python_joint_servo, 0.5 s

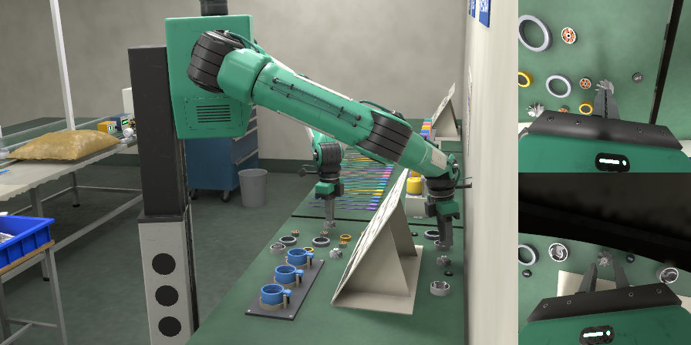R joints 65 17 -98 69 65 -64 55, 654 -66 77, 13 1 -99, 9 -100 0, 30. L joints 54 49 -105 116 -134 66 47, 366 210 54, 0 -1 -100, 54 84 -1, 2. Torso joints 834. Base. Camera 195 -1530 684, -3 96 -26, 100 2 -5
right.servo_j([1.139, 0.291, -1.708, 1.197, 1.143, -1.109, 0.959])
right.gripper.move(0.030)
left.servo_j([0.934, 0.848, -1.827, 2.025, -2.331, 1.156, 0.827])
left.gripper.move(0.002)
torso.move(0.834)
base.move(0.000, 0.000, 0.000)

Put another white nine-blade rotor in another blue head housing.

left.servo_j([0.897, 0.646, -1.824, 2.130, -2.397, 1.351, 1.055])
left.gripper.move(0.000)
